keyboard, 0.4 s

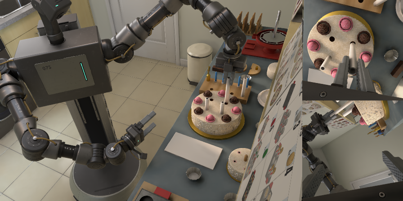R -77 797 772, 74 -18 65, -8 93 35, 110. L 255 706 881, 0 100 0, 89 0 -47, 15. Base. Camera 1758, -7 66 75, 99 10 0

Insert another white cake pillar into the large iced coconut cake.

L> f45 x15
